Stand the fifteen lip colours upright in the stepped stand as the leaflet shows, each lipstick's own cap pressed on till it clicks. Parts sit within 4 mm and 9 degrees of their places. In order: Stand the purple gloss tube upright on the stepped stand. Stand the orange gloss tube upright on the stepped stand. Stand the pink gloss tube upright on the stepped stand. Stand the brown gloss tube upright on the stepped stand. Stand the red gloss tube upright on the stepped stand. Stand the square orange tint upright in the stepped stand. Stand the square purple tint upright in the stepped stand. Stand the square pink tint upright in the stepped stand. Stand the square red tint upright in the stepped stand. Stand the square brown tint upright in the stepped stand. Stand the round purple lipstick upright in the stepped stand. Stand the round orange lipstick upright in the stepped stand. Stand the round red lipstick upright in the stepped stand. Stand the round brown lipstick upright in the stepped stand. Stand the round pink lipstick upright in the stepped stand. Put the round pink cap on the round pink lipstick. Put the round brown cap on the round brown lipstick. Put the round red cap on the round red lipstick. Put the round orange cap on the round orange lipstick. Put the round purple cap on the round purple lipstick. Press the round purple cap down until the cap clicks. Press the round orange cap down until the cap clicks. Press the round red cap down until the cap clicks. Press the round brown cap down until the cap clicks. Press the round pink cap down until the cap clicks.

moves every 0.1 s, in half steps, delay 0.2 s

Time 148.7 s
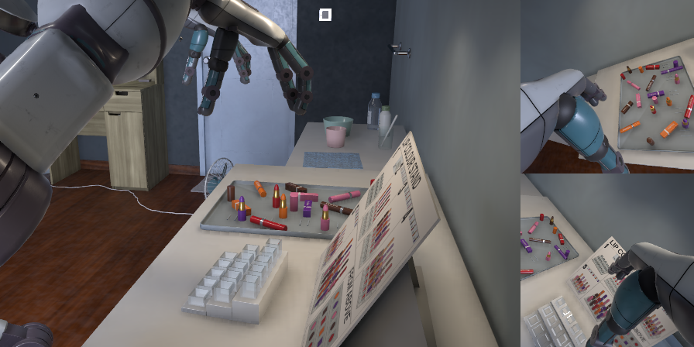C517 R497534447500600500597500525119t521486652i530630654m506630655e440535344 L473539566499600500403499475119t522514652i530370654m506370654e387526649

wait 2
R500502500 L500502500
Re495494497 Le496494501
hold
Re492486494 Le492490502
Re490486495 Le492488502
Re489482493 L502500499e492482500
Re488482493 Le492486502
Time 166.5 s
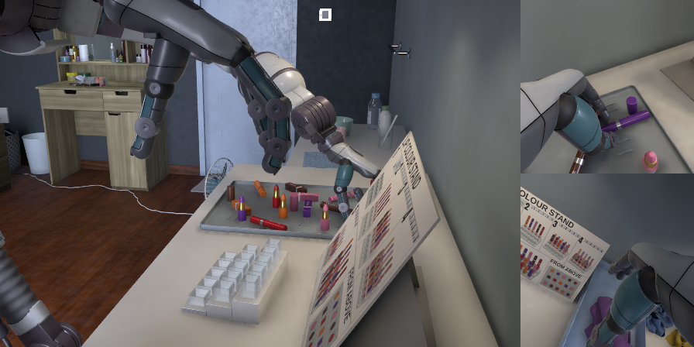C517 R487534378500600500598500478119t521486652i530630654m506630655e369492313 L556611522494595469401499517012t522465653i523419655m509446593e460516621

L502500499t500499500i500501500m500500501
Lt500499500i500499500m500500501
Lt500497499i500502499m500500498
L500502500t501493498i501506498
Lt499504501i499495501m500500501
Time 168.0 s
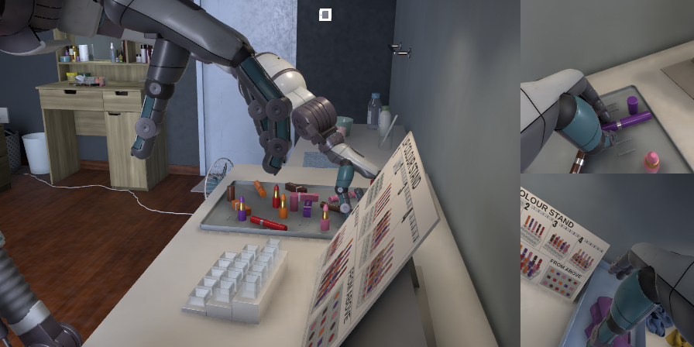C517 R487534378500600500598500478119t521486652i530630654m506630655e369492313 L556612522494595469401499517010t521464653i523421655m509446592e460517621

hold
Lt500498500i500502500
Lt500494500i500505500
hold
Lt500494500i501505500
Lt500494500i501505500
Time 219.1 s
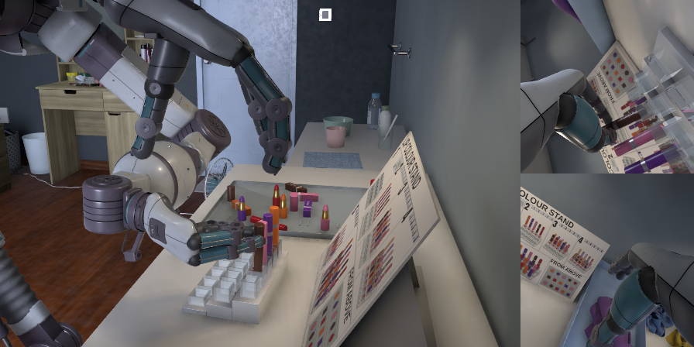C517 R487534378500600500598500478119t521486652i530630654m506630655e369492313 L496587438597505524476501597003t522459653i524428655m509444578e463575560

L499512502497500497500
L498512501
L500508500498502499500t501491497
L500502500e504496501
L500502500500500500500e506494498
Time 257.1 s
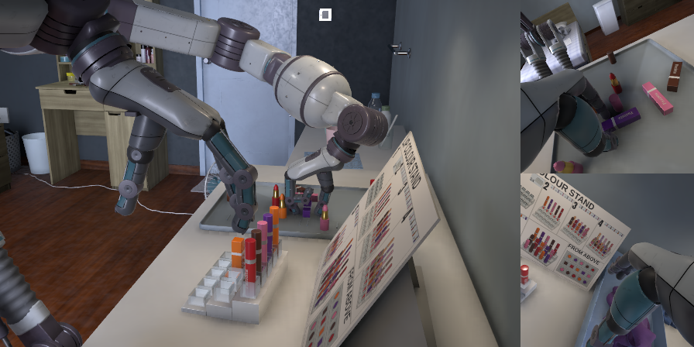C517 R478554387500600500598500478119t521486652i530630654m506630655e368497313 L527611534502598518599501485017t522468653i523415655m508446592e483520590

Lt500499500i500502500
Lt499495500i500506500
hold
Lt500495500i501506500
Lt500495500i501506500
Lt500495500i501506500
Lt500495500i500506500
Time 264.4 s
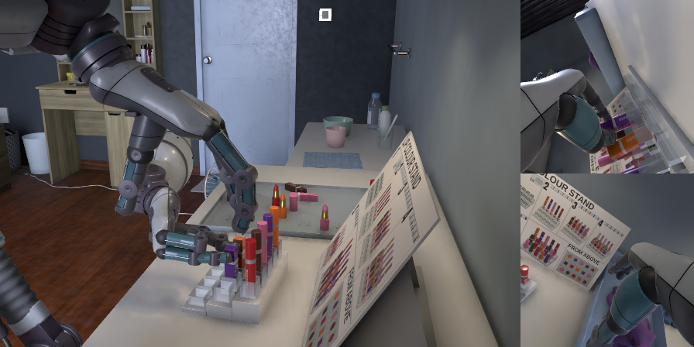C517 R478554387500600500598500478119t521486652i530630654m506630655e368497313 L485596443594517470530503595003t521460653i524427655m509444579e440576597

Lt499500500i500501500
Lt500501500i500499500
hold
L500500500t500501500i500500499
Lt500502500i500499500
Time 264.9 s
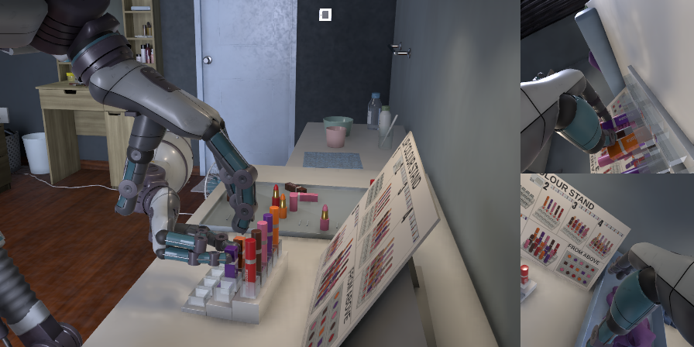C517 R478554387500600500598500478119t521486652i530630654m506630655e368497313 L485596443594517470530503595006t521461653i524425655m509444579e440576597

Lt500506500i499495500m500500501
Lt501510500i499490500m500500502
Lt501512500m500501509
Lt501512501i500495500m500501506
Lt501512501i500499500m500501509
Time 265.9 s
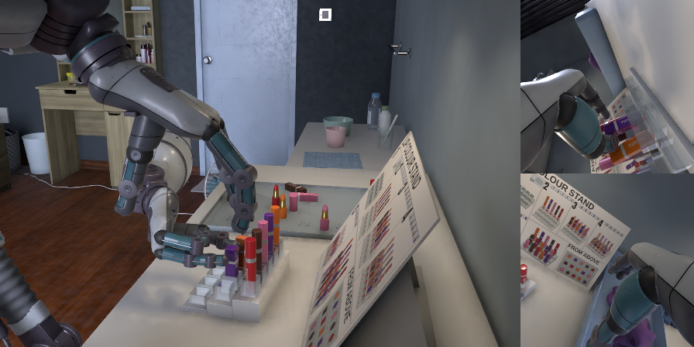C517 R478554387500600500598500478119t521486652i530630654m506630655e368497313 L484596443594517470530503595019t521470653i523416655m509446592e440576597

hold
L502502501
L502502499
L501502498t500507501
L501492498
L502474499t501505501
L504450505496496501500t500503501
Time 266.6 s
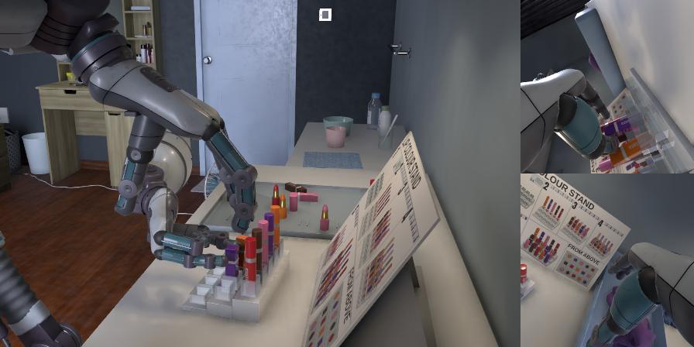C517 R478554387500600500598500478119t521486652i530630654m506630655e368497313 L484596442594517470529503596021t521472653i523416655m509446592e440576596

L507430517490492503500e511484509
L509432531481484506500t499499500e485500513
L513448542469472507500t500494499e443532511
L514470552459462508500t500493499e411556502
L515478558455460509500
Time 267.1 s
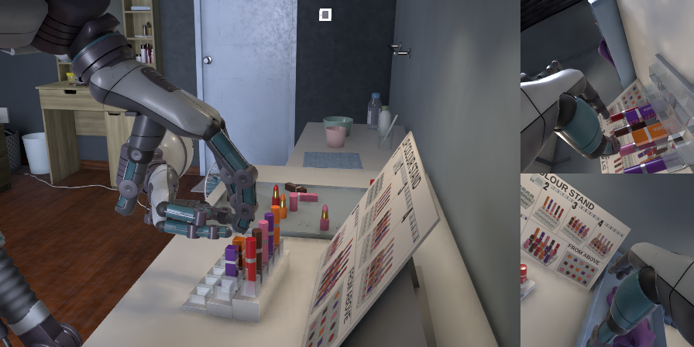C517 R478554387500600500598500478119t521486652i530630654m506630655e368497313 L486582447596518477521513597023t522475654i523416655m509446592e437576598

L518484561455458509500
L521488565456458507500
L521492571456458507500e425542485
L522494575456458507500e435536484
L525494578455458509500e440532482
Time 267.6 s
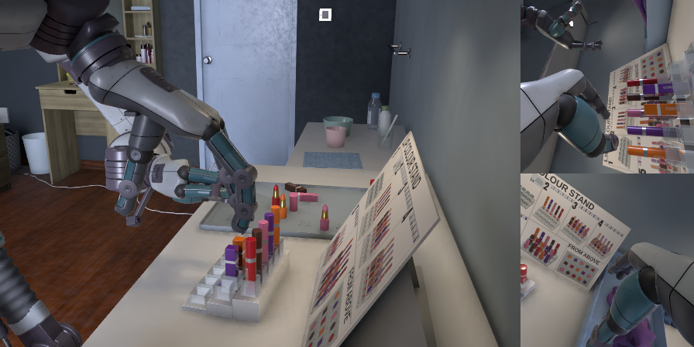C517 R478554387500600500598500478119t521486652i530630654m506630655e368496313 L491577463597523503485550585018t522469653i523416655m509446592e416588597

L526496582455458509500e444530479
L528496588457458509500e450526479
L529500590457458509500e453524476
L530500593457456509500e459522475
L530500595457456511500e462522472
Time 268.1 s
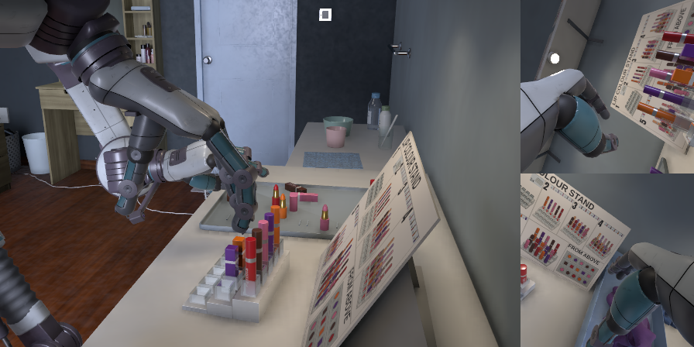C517 R478554387500600500598500478119t521486652i530630654m506630655e368497313 L498576486589538525455575549017t522469653i523416655m509446592e403594594

L532502595457458511500e467522468
L532504595457458511500e471522467
L532506595457458509500e478522463
L530508593455458511500e481522458
L529512591455458511500e488524453
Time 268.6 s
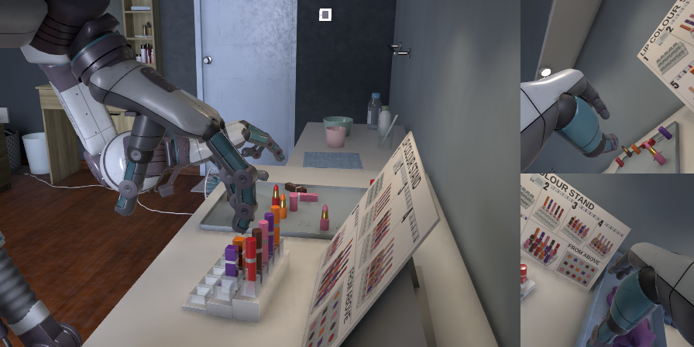C517 R478554387500600500598500478119t521486652i530630654m506630655e368496313 L506577511573558535439579497017t522469653i523416655m509446592e395599588

L529512590457458511500e493522448
L528516586457458511500e499524442
L526518582457458511500e506522438
L525524578457458511500e512520434
L526526574457458511500e517518432
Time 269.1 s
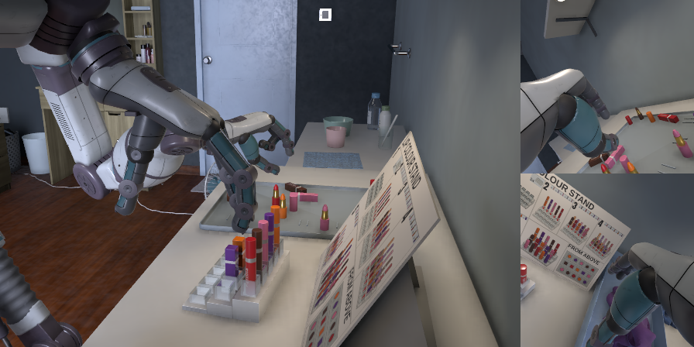C517 R478554387500600500598500478119t521486652i530630654m506630655e368497313 L512581534554578531442561446017t522469653i523416655m509446592e394604575

L523530570455458511500e523516429
L522534567455460511500e529514429
L521538563457460511500e531510428
L520544559458460513500e535506429
L515552552462464511500e528504440
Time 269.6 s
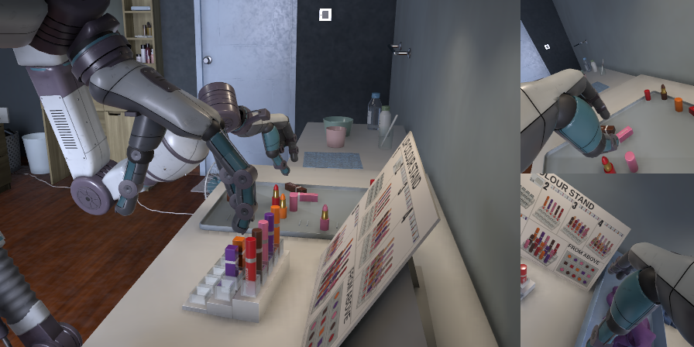C517 R478554387500600500598500478119t521486652i530630654m506630655e368497313 L518589551538592513464527411017t522469653i523416655m509446592e399608558

L512562540471472509500e512504455
L506564525483482505500e494504473
L503552511e486504488
L501534502e484504496
L500516500e491502498
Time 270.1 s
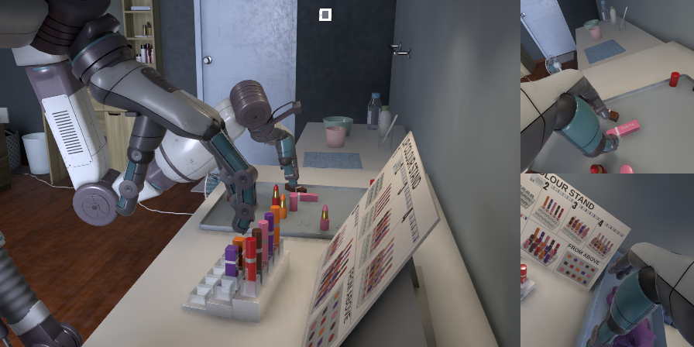C517 R478554387500600500598500478119t521486652i530630654m506630655e368496313 L521603561530595496486500401017t522469653i523416655m509446592e401609548

Le498500501
hold
hold
L499502498
L499506498
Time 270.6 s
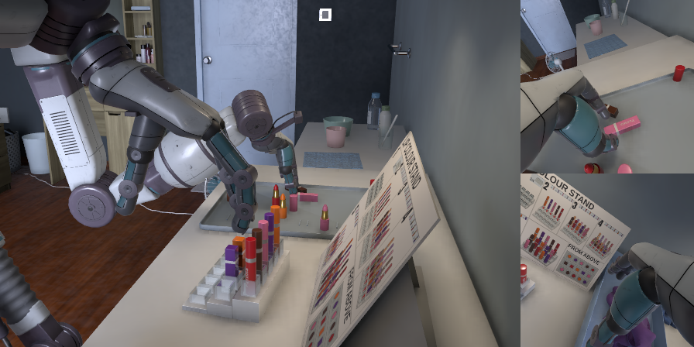C517 R478554387500600500598500478119t521486652i530630654m506630655e368497313 L521606561530595496487500401017t522469653i523416655m509446592e400610548

L500512500
L500512500
L500512500500498500500
L500512500
L500512500
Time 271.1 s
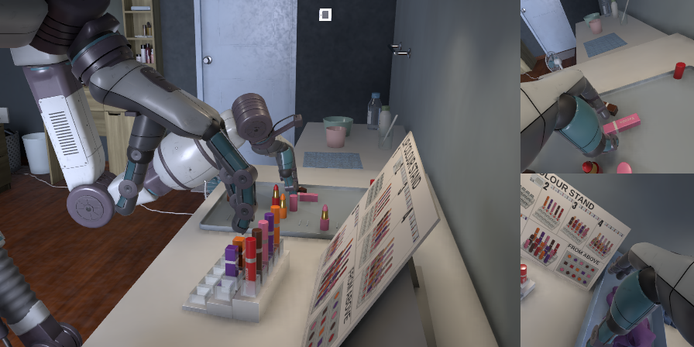C517 R478554387500600500598500478119t521486652i530630654m506630655e368497313 L521609561530595496487500401017t522469653i523416655m509446592e399610547

L500512500
L500512500
L500510500
L500500500
hold
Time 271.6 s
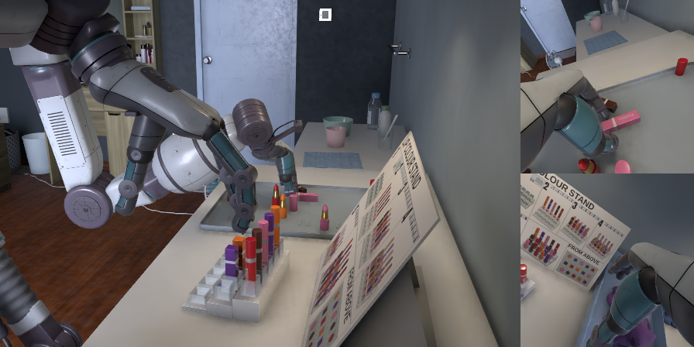C517 R478554387500600500598500478119t521486652i530630654m506630655e368497313 L521611561530595496487500401017t522468653i523416655m509446592e398610547

Lt499500500
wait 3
Lt499499500
Lt500496500i500504500
Lt500495500i500505500
Lt500494500i500505500
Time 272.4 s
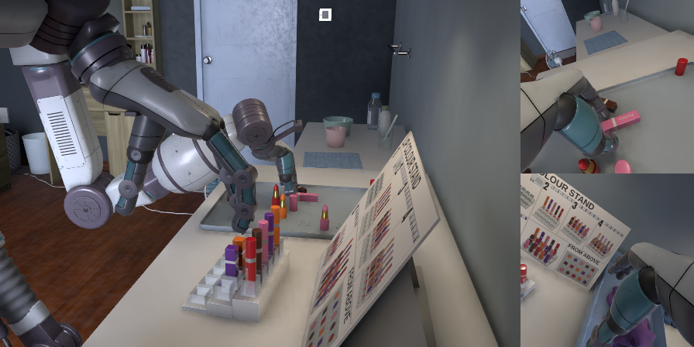C517 R478554387500600500598500478119t521486652i530630654m506630655e368497313 L521611561530595496487500401016t522468653i523416655m509446592e398610547

Lt500495500i501505500
Lt500495500i501505500
Lt500495500i501505500
Lt499495500i500505500
Lt500498499i500501499
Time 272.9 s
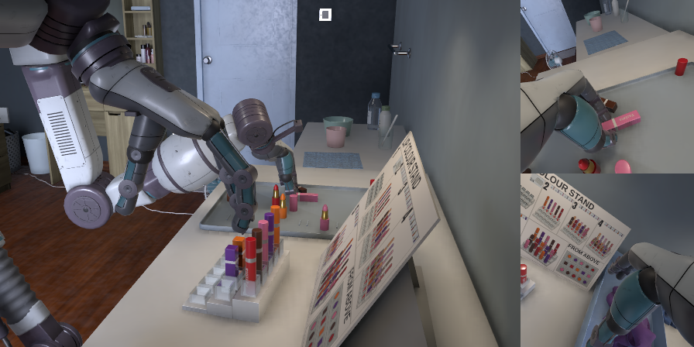C517 R478554387500600500598500478119t521486652i530630654m506630655e368497313 L521611561530595496487500401005t522461654i524424655m509446592e398610547

Lt500493498i501506498m500500499
Lt501488496i502511496m500501496
Lt501486496i502514496
Lm500500496
L500490500t501491497i501509497m500500496
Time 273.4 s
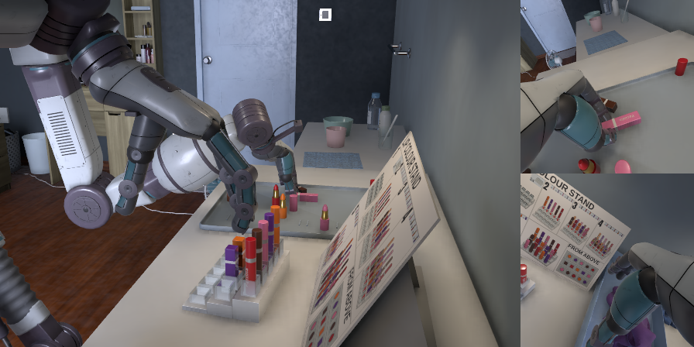C517 R478554387500600500598500478119t521486652i530630654m506630655e368497313 L521611561530595496487500401002t522458653i524425655m509446589e398610547

L500474500t501495499i501505499m500500496
L499452496502502499500m500500496
L495432489502506499500m500500496
L488432474508520498500m500500496e506496525
L479450458515538494500t501493498i501507498m500499497e473498550
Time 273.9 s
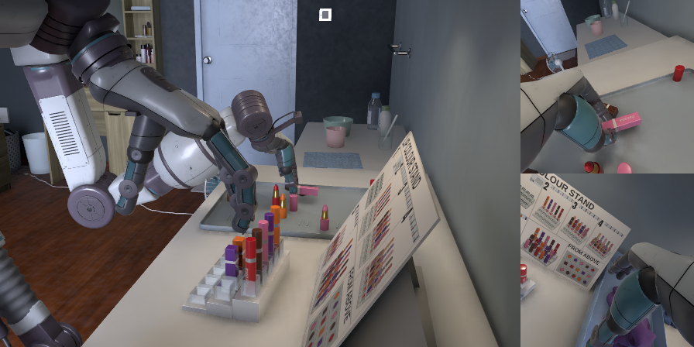C517 R478554387500600500598500478119t521486652i530630654m506630655e368497313 L520602560530595497485501401003t522459653i524425655m509446583e401610547

L472472450522550491500t501492498i501508498m500499497
L471482446524552491500t501490497i501510497m500499498
L472486442526552490500t501489497i501511497m500499498
L471492438529552491500t502488496i502512496e440486580
L467496433531552491500t502487496i502513495e446480585
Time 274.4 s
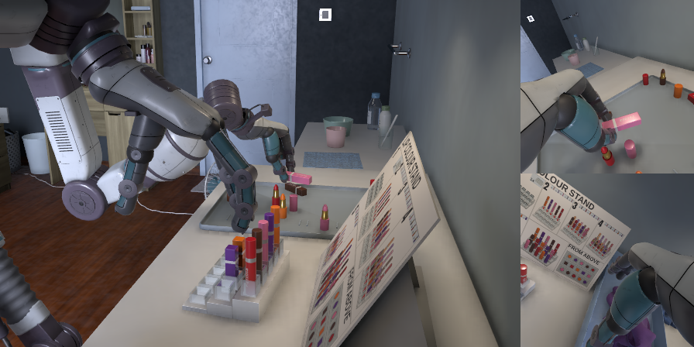C517 R478554388500600500598500478119t521486652i530630654m506630655e368497313 L514593548536593502449522417003t521459653i524425655m509445579e390609562

L465494431530550489500e454476583
L464494427530550489500i502513496e460474577
L463494424532548488500e471472571
L461496420534546488500e480472566
L459496418536546487500e491474559
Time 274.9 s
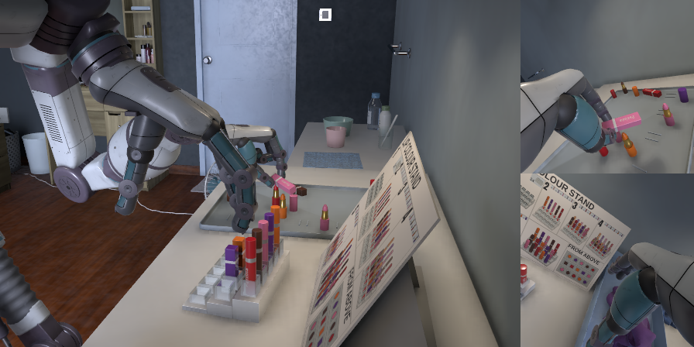C517 R478554387500600500598500478119t521486652i530630654m506630655e368497313 L506591530547588511423546456003t521459653i524426655m509444578e380603581

L458496414538546487500e499476552
L457496413538544487500e507478544
L457494411540542486500e514480533
L457494411540542486500e519484528
L457496411541542484500e523488522
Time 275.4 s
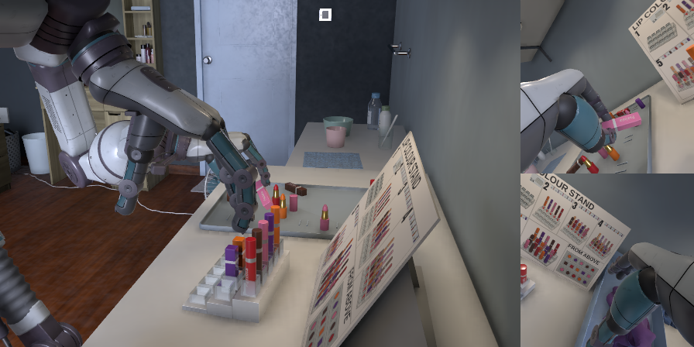C517 R478554387500600500598500478119t521486652i530630654m506630655e368496313 L496588508562576519422563506003t521459653i524426655m509444578e381598592

L455496411541540484500e527492515
L455494411541538484500e532494509
L457494411540538482500e537494504
L457496413542538481500e540496503
L458498416544538481500e544498499
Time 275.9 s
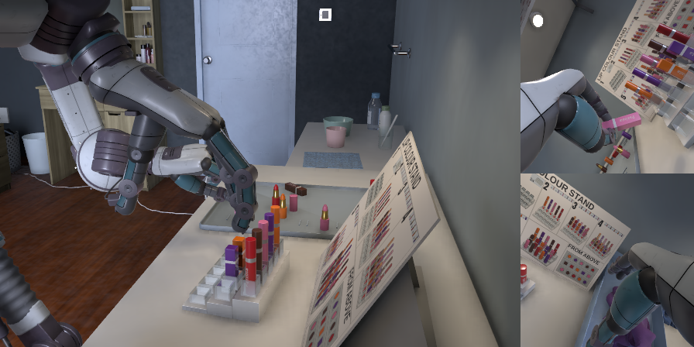C517 R478554387500600500598500478119t521486652i530630654m506630655e368496313 L485586485579557520442561554003t521459653i524426655m509444578e388596594

L460498420544538481500e547496496
L462498422542536481500e551494495
L463498425542536479500e557492494
L466498429544536479500e561490494
L468500434544536479500e565488495
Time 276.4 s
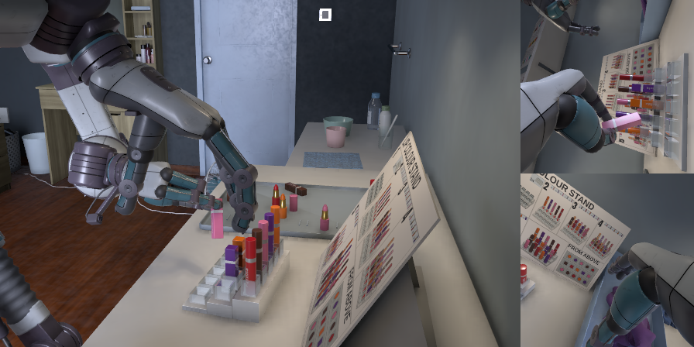C517 R478554387500600500598500478119t521486652i530630654m506630655e368497313 L475584464593535511474540588003t521459653i524426655m509444578e400596592

L471498438543534477500e571482493
L474500441543536477500e577480494
L479500444543536477500e583474492
L486506446544536479500e591470490
L497508447541534477500e600460487
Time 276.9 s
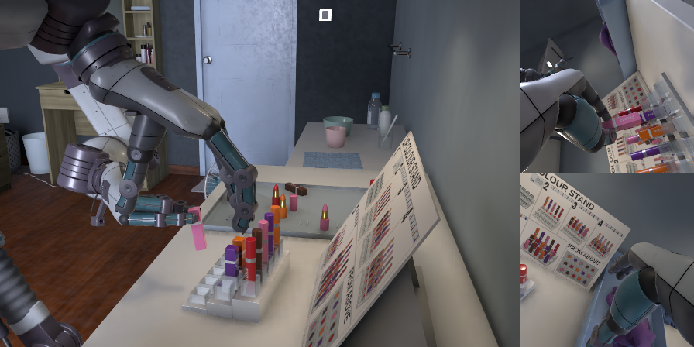C517 R478554387500600500598500478119t521486652i530630654m506630655e368497313 L468582448599513491509504600003t521459653i524426655m509444578e417592590

L519520451534528481500e592462485
L546532457522518489500e570470483
L553536468510510497500e545484484
L544528481
L526518490
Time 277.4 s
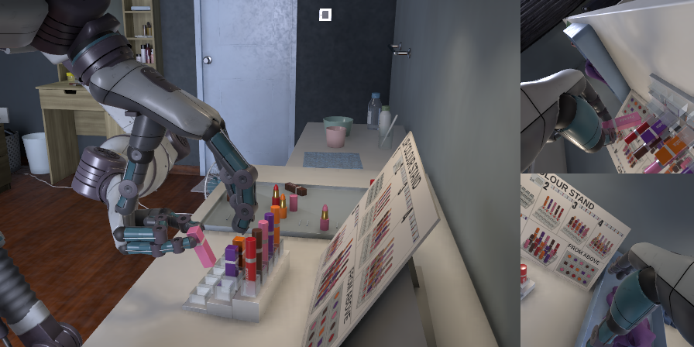C517 R478554387500600500598500478119t521486652i530630654m506630655e368497313 L474588435596504474526478594003t521459653i524426655m509444578e436585586

hold
L502502499t503491498i501509498
Lt503495499i501505499
Lt502495499m500500501
L502502499502504501500i501506498
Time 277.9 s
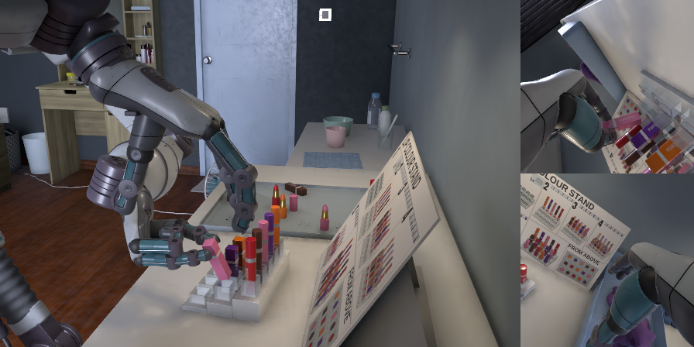C517 R478554387500600500598500478119t521486652i530630654m506630655e368497313 L478590434596504473527478594004t523459653i524425655m509444578e438585585

L504506501505508503500
L504508501t500493498
L502508501501504502500t500494498
L497506497
L494502495
